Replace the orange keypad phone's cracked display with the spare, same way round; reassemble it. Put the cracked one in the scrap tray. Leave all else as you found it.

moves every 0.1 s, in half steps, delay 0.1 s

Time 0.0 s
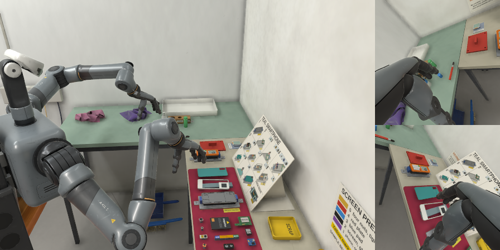C527 R496665487500600500573500569096t517487622i529606624m506607625r482607621e455675406 L451656580500600500427499432096t517513622i529394623m506393625r482393621e347608588

hold
R500494500 L500494500
R500482500e500482500 L500482500e500482500
R500466500e499464499 L500466500e500464500
R499452499e500454500 L499452499e500454500
R499446499e506452503 L499446499e500454500
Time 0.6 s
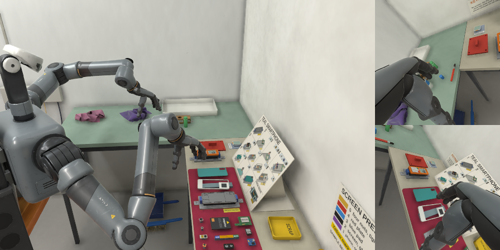C527 R496658487499600500573500569096t517487622i529606624m506607625r482607621e456668406 L451649580500600500427499432096t517513622i529394623m506393625r482393621e347601588

R500450500e506456503 L500450500e500456500
R500460500e501460501 L500460500e500460500
R500462500e500462500 L500462500e500462500
R500464500e499462499 L500464500e500462500
R500474500e491466494 L500474500e501466501
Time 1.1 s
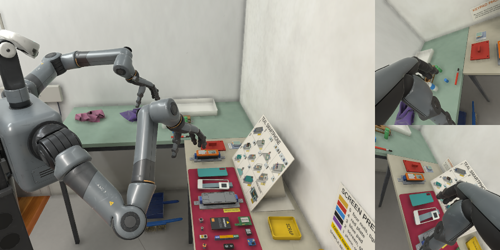C527 R496646487500600500573500569096t517487622i529606624m506607625r482607621e456657406 L451637580500600500427499432096t517513622i529394623m506393625r482393621e347590587

hold
hold
hold
hold
hold
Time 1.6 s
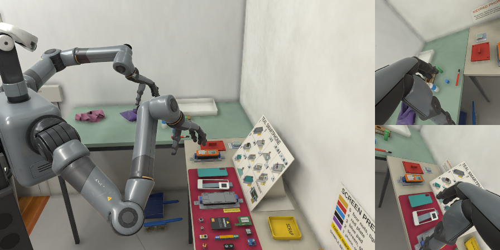C527 R496645487499600500573500569096t517487622i529606623m506607625r482607621e455655406 L451636580499600500427499432096t517513622i529394623m506393625r482393621e347588588

B501500502
B507500510
B517500525
R503502506 L500502506 B528501542
L501506510 B537502556
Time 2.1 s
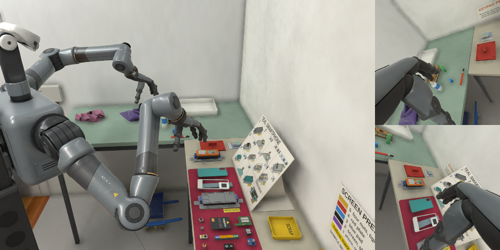C527 R499645500500600501568500573096t517487622i529606624m506607625r482607621e463655417 L448635589500600500431500427096t517513622i529394623m506393625r482393621e343588592

R501502510 B544503565
L497502506 B547503569
B549503570
R497498500 B548503569
B545503565
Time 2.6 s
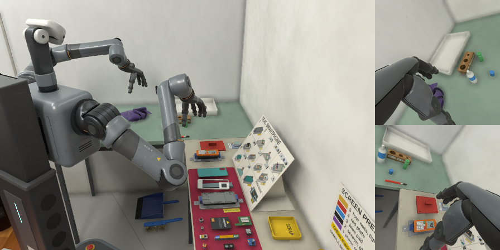C527 R501645551499600500549500587096t517487622i529606623m506607625r482607621e484655456 L430636626500600500450499413096t517513622i529394623m506393625r482393621e330588602

B540502557
B532502545
R499498493 L501496496 B523501532
B512501517
R503496492 L503496492
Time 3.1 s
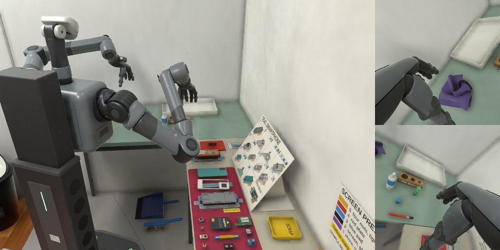C527 R494645590500600499533501595096t517487622i529606623m506607625r482607621e496655498 L412636651500600499467499406096t517513622i529394623m506393625r482393621e315588609

hold
R500498494
hold
hold
hold
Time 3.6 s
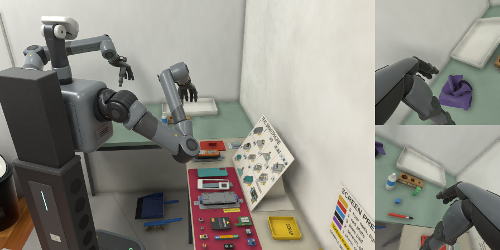C527 R495645588500600500533500594096t517487622i529606623m506607625r482607621e496655497 L412636650500600499467499406096t517513622i529394623m506393625r482393621e316588609

hold
hold
Rm500499500 B500500500
Rm500485500r501492501
Rm500453486r503463497
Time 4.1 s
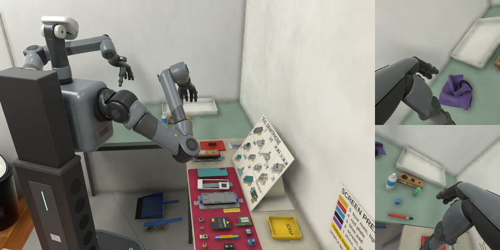C527 R495645588499600500533500594096t517487622i529606623m506604625r482606621e496655498 L412636650500600499467499406096t517513622i529394623m506393625r482393621e316588609

Ri500499500m500444466r505437472
Rm500455454r504445451
Rm500480463r502470454
Rr500493473
hold
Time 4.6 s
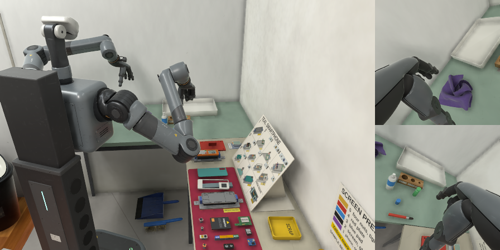C527 R495645588499600500533500594071t517487622i529605624m506544577r487540573e496655498 L412636650500600499467499406096t517513622i529394623m506393625r482393621e316588609

Rr500500494
R510500490500498500500t500505502i499490502
R527500473500494500500t500511502i498484500
R545500452500490500500i499485498
R562500435500488500500t500510501i499488493
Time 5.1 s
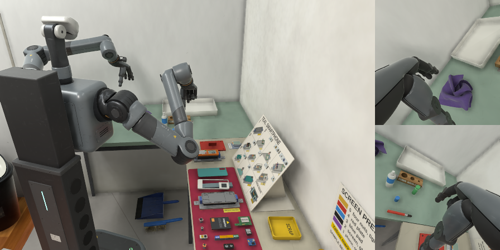C527 R500645583500600500529500596055t517496624i528590624m506544575r487540567e495656493 L412636650500600499467499406096t517513622i529394623m506393625r482393621e316588609

R573500426500486500500t500509496i499489486
R576500423500486500500t500510492i500493490e487498445
R573500426500486500500t500511487i500497493e494486443
R573500426499486499500t500511490i500499500m500500499e494488455
R569510430499486499500t500510501i499491497m500500497r500500498
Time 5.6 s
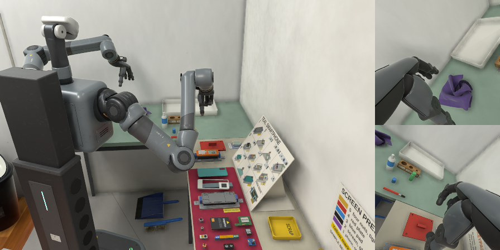C527 R521645563500600500516500599034t517512613i527580611m506544575r487540567e491656479 L412636650500600499467499406096t517513622i529394623m506393625r482393621e316588609

R559526440500488500500t500500498i500498498m500500499r500500499
R541544459500492500500t500501499i500498499
R521556479t500498493i500504499r500500501
R506562494t500500495m500500501
R500564500
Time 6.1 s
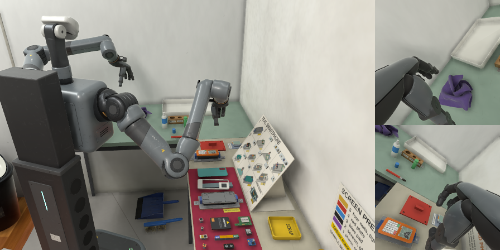C527 R530657554500600501510499600030t517515609i527577609m506544574r487540566e485659473 L412636650500600499467499406096t517513622i529394623m506393625r482393621e316588609

R500560500
R500552500
R500536500
hold
R500502500
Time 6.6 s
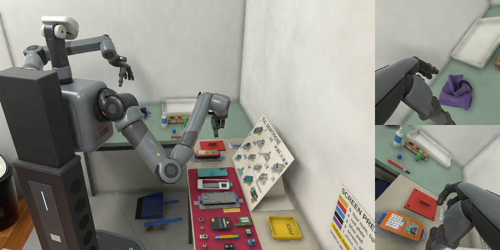C527 R530668554500600501510500599030t517515608i527578609m506544575r487540567e480663471 L412636650500600499467499406096t517513622i529394623m506393625r482393621e316588609

hold
hold
R500526497
R501554496499502501500
R503574494
R503580497
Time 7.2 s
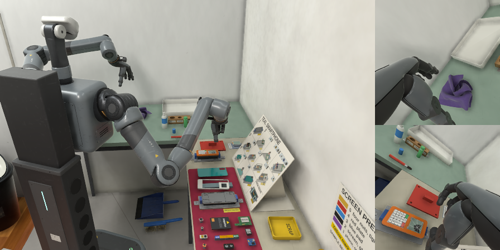C527 R531678553499600500511500599030t517515608i527578609m506544575r487540567e476665470 L412636650500600499467499406096t517513622i529394623m506393625r482393621e316588609

R500572497
R499556499
R500530500
R500510500
hold
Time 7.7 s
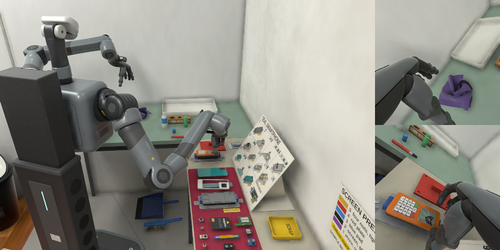C527 R531690553499600500511500599030t517515608i527578609m506544575r487540567e472667469 L412636650500600499467499406096t517513622i529394623m506393625r482393621e316588609

hold
hold
R500512497
R500522497t500503500i500497500
R500518497t500505500i500495500
hold
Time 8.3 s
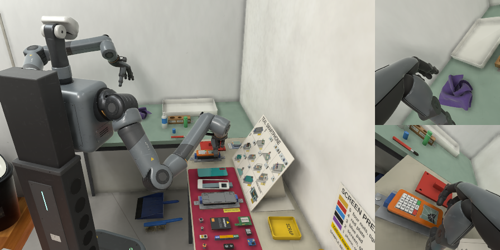C527 R531693552499600500511500599027t517517608i527576609m506544575r487540567e470667468 L412636650500600499467499406096t517513622i529394623m506393625r482393621e316588609

R500500500t500504500i500495500
Rt500502500i500501500
Rt500500499i500498499
Rt501502499i500497499m500500497r500500498
Rr500500497
Rt500504499i499495499m500500497
Rt500505499m500500497r500500497
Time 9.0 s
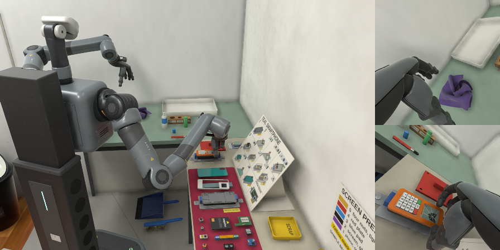C527 R531693552499600500511500599024t517519608i526573609m506544572r487540565e470667468 L412636650500600499467499406096t517513622i529394623m506393625r482393621e316588609

Rt500506499i499494499m500500497r500500497
Rt501505499i500495499m500500498r500500498
Rt500501500i500498500m500500501r500500501
Rt500499500i500501500m500500502r500500502
Rt500498500i500502500
Rt500497500i500503500
Rt500497500i500503500
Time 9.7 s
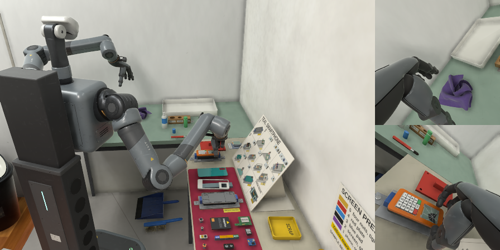C527 R531693552499600500511500599026t517518608i526574609m506544571r487540563e470667468 L412636650500600499467499406096t517513622i529394623m506393625r482393621e316588609

Ri500503500m500500501r500500501
Rm500500502r500500502
Rm500500503r500500502
R501500501r500500502
R501502501t501503500i500497500m500500502
Rt500505500i499495500r500500501
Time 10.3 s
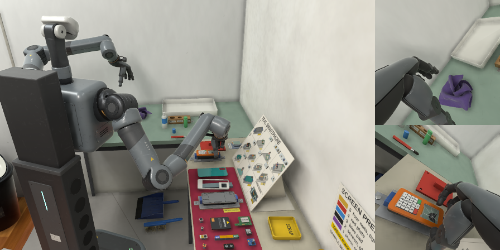C527 R531693552499600500511500599030t517515608i527578609m506544574r487540566e470667469 L412636650500600499467499406096t517513622i529394623m506393625r482393621e316588609

R500500500500502500500
R500500500t500501500i500495500
Ri500499500
Rt501503499i500497499m500500499r500500499
Rm500500497r500500497
Rt501505499i500496499
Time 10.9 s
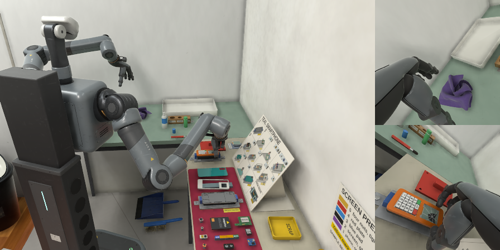C527 R531694552499600500512500599025t517518608i526573609m506544575r487540566e470667469 L412636650500600499467499406096t517513622i529394623m506393625r482393621e316588609

Rm500500497r500500497
Rm500500497r500500497
Rm500500497
Rr500501498
R500500500r500501500
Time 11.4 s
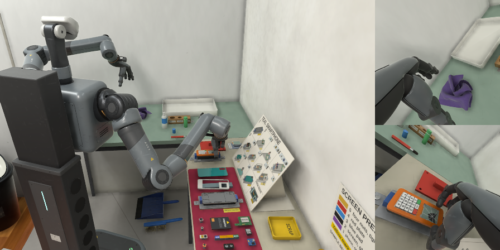C527 R531693552499600500512500599024t517518608i526573609m506544569r487541561e470667469 L412636650500600499467499406096t517513622i529394623m506393625r482393621e316588609

R501498501m500500501r500500501
Rr500500502
hold
Rt500505499i499495499
hold
Rt500507498i499494498
hold
Rt500508498i499493497m500500499r500500499
hold
Rt501509498i500492497
R500498500
Rt501511497i499490496m500500499r500500499
hold
R500496500t501513497i499488496m500500499r500500499
hold
Rt501514496i499487495m500500499r500500499
hold
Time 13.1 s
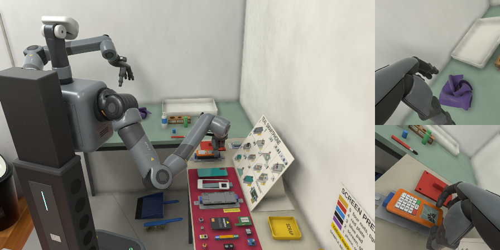C527 R531693552499600500512500599024t517518609i526572610m506544567r487542560e471667469 L412636650500600499467499406096t517513622i529394623m506393625r482393621e316588609

Rt501516495i499486494m500500499r500501499
hold
Rt502517495i499485493m500500499r500501499
R500496500
R499492501t502518494i499484492m500500499r500500499
R497486500
R496482499t502519494i499483492m500500499r500500499
R496486499
R497482500t502520493i498481491m500500499r500500499
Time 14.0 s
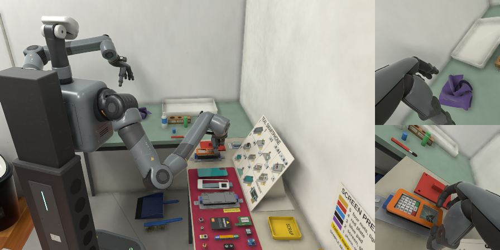C527 R531690552499600500512500599024t517519609i526572610m506544566r487542559e471667468 L412636650500600499467499406096t517513622i529394623m506393625r482393621e316588609

R500478500
R500484500t503522492m500501499r500500499
Ri498480490m500501499
hold
hold
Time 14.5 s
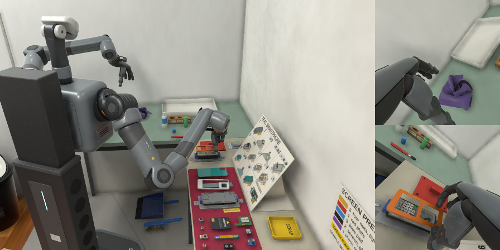C527 R530687552499600500512500599024t516519609i526572610m506545565r487542557e472666468 L412636650500600499467499406096t517513622i529394623m506393625r482393621e316588609

R501500524
R504500552499500499500
R506498579e533506555
R506500596499502499500
R506498605
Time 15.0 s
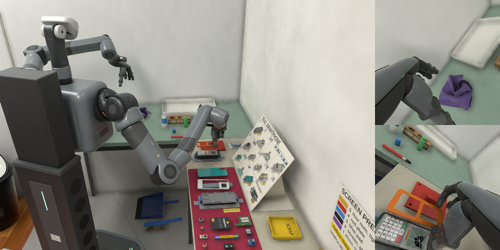C527 R531687568500600499512501599024t516519609i526572610m506545565r487542557e479667479 L412636650500600500467499406096t517513622i529394623m506393625r482393621e316588609

R506498605500502497500
R506498605
R506498602500502497500
R506498605
R506500605
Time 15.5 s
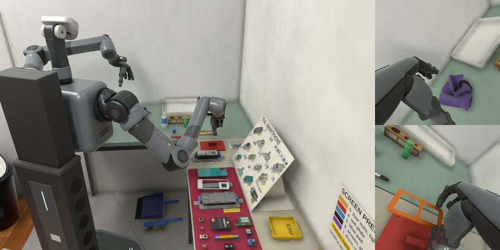C527 R533687596501600498513502599024t516519609i526572610m506545565r487542557e488664501 L412636650500600500467500406096t517513622i529394623m506393625r482393621e316588609

R505510595500502497500
R503522579t504523492i498479490m500500499r500501499
R502538549
R501548521
R500548506
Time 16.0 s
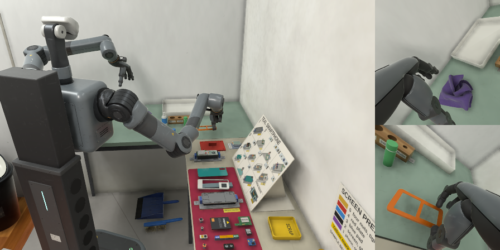C527 R534694614502600497514502599024t517519609i526572610m506545564r486543557e488662516 L412636650500600499467499406096t517513622i529394623m506393625r482393621e316588609

R500540500
R499528499
R499516499
R499508499
hold
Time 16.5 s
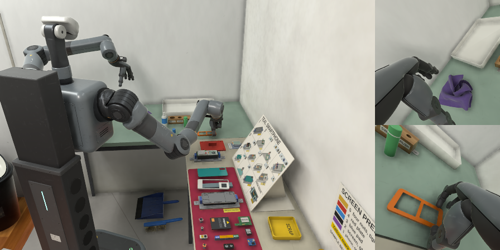C527 R534701614502600498514502599024t517519609i526572610m506545564r486543556e487663516 L412636650500600499467499406096t517513622i529394623m506393625r482393621e316588609

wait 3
Rt502512497i499489496
Rt500501500i500499500
Rt500499500i500501500
Rt500498500i500502500
Rt500497500i500503500
Rt500496500i500504500
Ri500504500m500500501
Rt500499500m500499505r500499504
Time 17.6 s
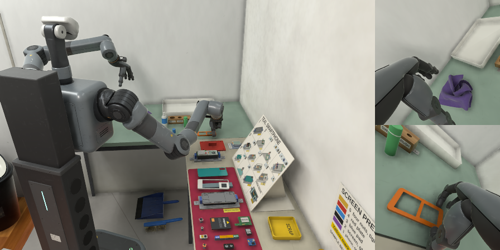C527 R534701614502600498514502599029t517515609i527576610m506545564r486543556e487663515 L412636650500600499467499406096t517513622i529394623m506393625r482393621e316588609

R500486500t500501499i500501499m500498507r500499505
R500464500t501501499m500499508r500499505
R501446493m500500506r500499505
R499436479r500499505
R497446455m500500503r500499505
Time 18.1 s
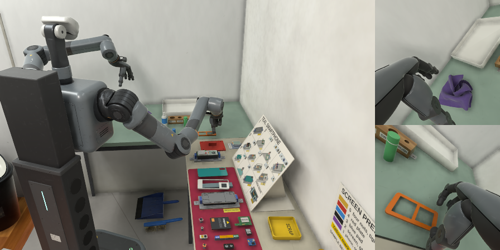C527 R534693613502600498514502599029t517515608i527577609m506544573r487541563e489662514 L412636650500600499467499406096t517513622i529394623m506393625r482393621e316588609

R496470425501498501500t500505499i500496499m500500501r500499502e494512443
R494490407t500502500i500498500m500500501r500499501e486520427
R494498398500498503500t500503500i500497500
R494500395t500508498i499492498m500500497r500500498
R494500398500498503500t500501500i500499500m500500501r500501500
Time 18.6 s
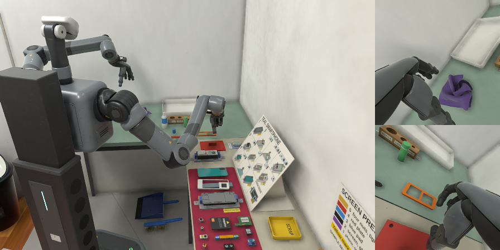C527 R533687590501600499513501599025t517518608i527575608m506544575r487540566e485666494 L412636650500600499467499406096t517513622i529394623m506393625r482393621e316588609

R493502397t500505499i499495499m500500498r500500498
R494504395500498503500t500496501i500504502m500500502r500500501
R494502395
R494502398
R495510417500498503500i500501500r500500501
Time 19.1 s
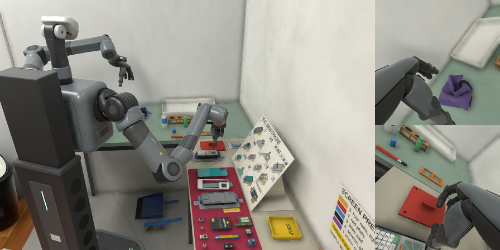C527 R531687562501600500512500599023t517520607i526574609m506544575r487540566e476666472 L412636650500600499467499406096t517513622i529394623m506393625r482393621e316588609

R498522448
R499524476
R500514492
hold
hold
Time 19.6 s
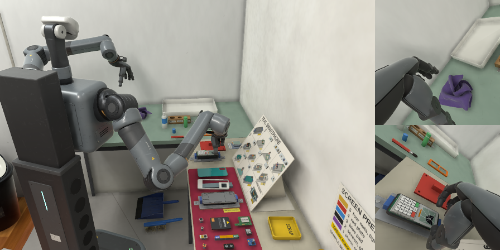C527 R531691552499600500511500599024t517519608i526574609m506544575r487540567e472666468 L412636650500600499467499406096t517513622i529394623m506393625r482393621e316588609

hold
R499508501
R499514501
R500518500
R500516500
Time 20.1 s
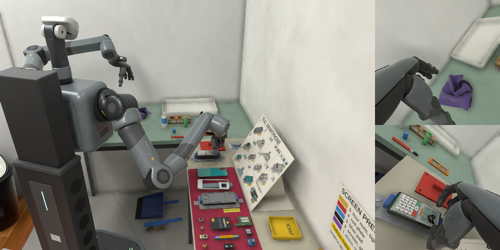C527 R531693552499600500511500599024t517519608i526574609m506544575r487540567e471667468 L412636650500600499467499406096t517513622i529394623m506393625r482393621e316588609

R500510500
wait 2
Rt500503500i500497500
Rt500505500i500495500
hold
Rt500501500i500498500
Rt501507498i500492496m500500498r500500498
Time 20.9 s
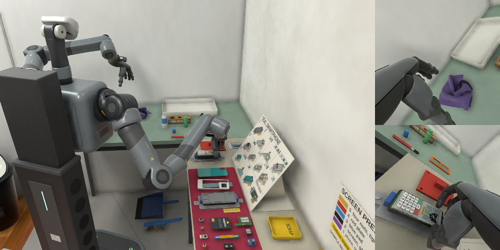C527 R531694552499600500511500599021t517521608i526572610m506544575r487540567e471667468 L412636650500600499467499406096t517513622i529394623m506393625r482393621e316588609

Rt502514496i499485493m500500497r500500497
Rt502520493i498480490
Rm500500497r500500497
Rt502521493i498479490m500500497r500500497
Rm500500497
Rm500500497r500500497
